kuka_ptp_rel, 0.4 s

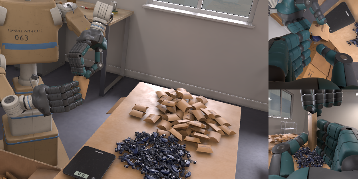R joints 60 6 29 119 -70 -21, 741 80 320, 22 94 26, 95 -26 15, 21, tips 0 -28 180, 43 19 184, 14 19 184, -14 19 184, -43 19 184. L joints 77 20 61 42 -106 -63, 750 110 421, 36 -39 -85, 3 91 -41, 16, tips 0 22 180, 43 -19 183, 14 -19 183, -14 -19 183, -43 -19 183. Torso joints 488. Camera 1932 -291 948, -79 44 -43, 43 90 12

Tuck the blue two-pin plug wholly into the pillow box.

R: GRIP(6.5)
L: PTP_REL {A1 -0.39, A2 0.46, A3 -0.32, A4 0.44, A5 0.50, A6 -0.61}
L: GRIP(15.4)
